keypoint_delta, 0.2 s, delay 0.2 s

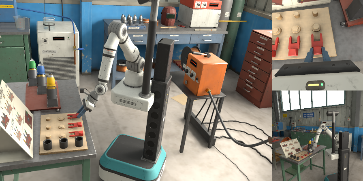R -282 961 1498, -59 79 -17, -28 0 96, 27. Base. Camera 999, 4 45 89, 100 -8 0

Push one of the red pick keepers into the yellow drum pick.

R474461528531520515539523487 B500500500
